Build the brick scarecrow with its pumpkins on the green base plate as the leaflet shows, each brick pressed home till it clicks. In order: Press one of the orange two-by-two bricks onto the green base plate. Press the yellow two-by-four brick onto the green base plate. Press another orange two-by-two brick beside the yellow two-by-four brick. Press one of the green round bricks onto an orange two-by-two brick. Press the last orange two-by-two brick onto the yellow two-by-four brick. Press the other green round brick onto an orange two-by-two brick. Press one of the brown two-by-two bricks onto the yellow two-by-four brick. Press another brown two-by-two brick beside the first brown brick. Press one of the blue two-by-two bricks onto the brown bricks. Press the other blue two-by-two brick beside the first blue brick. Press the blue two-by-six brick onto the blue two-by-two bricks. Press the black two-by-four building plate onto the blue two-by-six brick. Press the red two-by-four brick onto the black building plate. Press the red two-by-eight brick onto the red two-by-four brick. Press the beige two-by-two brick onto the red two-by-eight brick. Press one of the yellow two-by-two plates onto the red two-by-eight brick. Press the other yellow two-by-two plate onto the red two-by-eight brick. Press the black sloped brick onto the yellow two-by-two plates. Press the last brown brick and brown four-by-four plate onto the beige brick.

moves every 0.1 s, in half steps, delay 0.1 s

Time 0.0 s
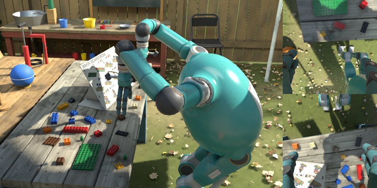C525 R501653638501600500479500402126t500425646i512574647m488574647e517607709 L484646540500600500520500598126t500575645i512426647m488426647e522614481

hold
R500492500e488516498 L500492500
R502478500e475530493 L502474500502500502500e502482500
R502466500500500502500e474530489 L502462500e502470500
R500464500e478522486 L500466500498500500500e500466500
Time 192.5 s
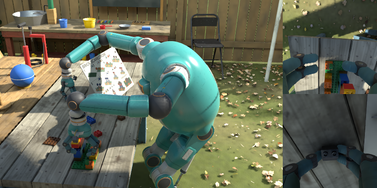C525 R388716690501600500590499456025t500479644i512521646m488521646e442630733 L440684505500600500400500509042t500531629i512471631m488471631e514625494

R491442472500506500500
R488448457500518500500e486480477
R483462448500530498500e476486463
R480474441500536498500e474494456
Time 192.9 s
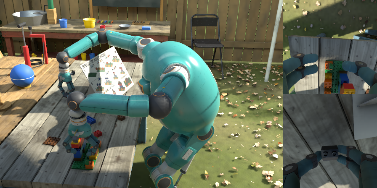C525 R386705683501600499585499447025t500479644i512521646m488521646e440626731 L440684505500600500400500509042t500531629i512471631m488471631e514625494

R481482439500538500500e474498454
R479484437500536500500
R479488437498536500500
R481490437498536500500
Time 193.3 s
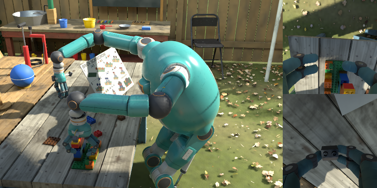C525 R381701670501600499568499426025t500479644i512521646m488521646e435626721 L440684505500600500400500509042t500531629i512471631m488471631e514625494

R481490437500536500500
R482490436500536502500
R486490434500536502500
R492488435500536500500
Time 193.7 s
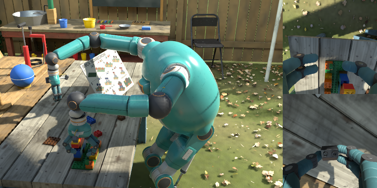C525 R377698654500600499542499409025t500479644i512521646m488521646e429627706 L440684505500600500400500509042t500531629i512471631m488471631e514625494

R496488434500536500500e488492445
R504488434500536500500
R510488435500536500500
R516486438498538500500
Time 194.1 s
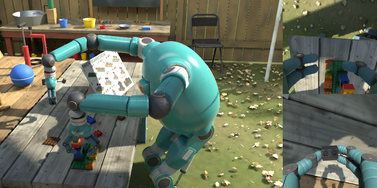C525 R377696642500600499519499402025t500479644i512521646m488521646e427626697 L440684505500600500400500509042t500531629i512471631m488471631e514625494

R522488439498538500500
R529488440500536500500
R533488443500536500500e500488469
R535488445500536500500e502484470
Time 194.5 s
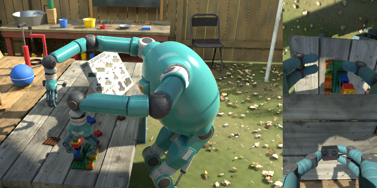C525 R382693629499600499491499400025t500479644i512521646m488521646e427625689 L440684505500600500400500509042t500531629i512471631m488471631e514625494

R539490446500536500500e502486470
R539490446498536500500e501488472
R539490446498538500500
R539488446500536500500
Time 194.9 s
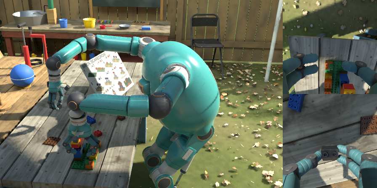C525 R390691617499600499464498407025t500479644i512521646m488521646e427622683 L440684505500600500400500509042t500531629i512471631m488471631e514625494

R539486446500536500500
R539488446500536498500
R539488446500538498500
R539490446498538500500
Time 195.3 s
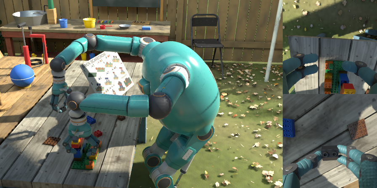C525 R399688605499600499440499420025t500479644i512521646m488521646e428620675 L440684505500600500400500509042t500531629i512471631m488471631e514625494

R539488446498536500500e510484457
R539488446500536500500
R539488446500536500500
R539490446500536500500
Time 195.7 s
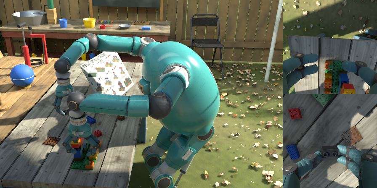C525 R407686593498600499421498439025t500479644i512521646m488521646e430617665 L440684505500600500400500509042t500531629i512471631m488471631e514625494

R539488446500536500500
R539488446500536500500
R539488446498538500500
R539488446498538500500
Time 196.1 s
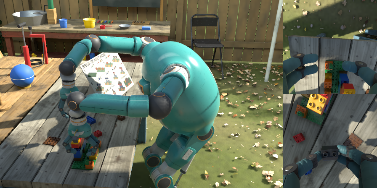C525 R415683582498600500407498463025t500479644i512521646m488521646e434616655 L440684505500600500400500509042t500531629i512471631m488471631e514625494

R539490446500536500500e530488447
R539492446500536500500t500524490i500479492
R539492446500536500500
R535498454500532500500
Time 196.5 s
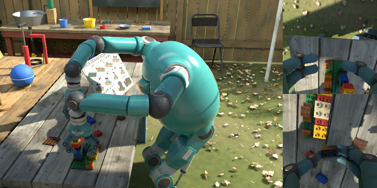C525 R424681570498600500400498490025t500479644i512521646m488521646e440614643 L440684505500600500400500509042t500531629i512471631m488471631e514625494

R530498459500526500500
R522506470498518500500
R514514480498510500500
R506512491
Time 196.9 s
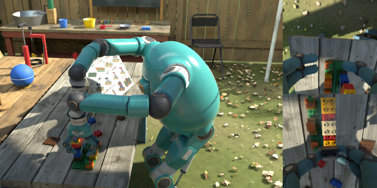C525 R430681562498600500400498508025t500478644i512521646m488521646e446616635 L440684505500600500400500509042t500531629i512471631m488471631e514625494

hold
hold
R498506502500500502500
R495514503
R495522503
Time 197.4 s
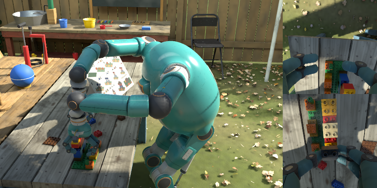C525 R430683561497600500400497509025t500478644i512521646m488521646e447617634 L440684505500600500400500509042t500531629i512471631m488471631e514625494

R496524501
R498518500
R500512500
R500510500
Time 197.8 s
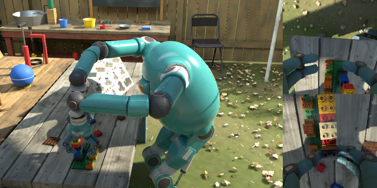C525 R429687561497600500400497509025t500478644i512521646m488521646e446620634 L440684505500600500400500509042t500531629i512471631m488471631e514625494

R500510502
hold
R500510500502500500500
hold
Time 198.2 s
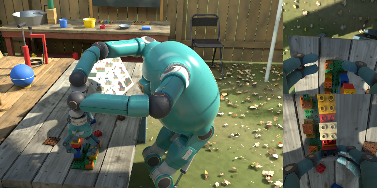C525 R429688561497600500400497509025t500478644i512521646m488521646e446620634 L441684505500600500400500509042t500531629i512471631m488471631e514625494

hold
R500504502
R500498502
R502496502500502500500
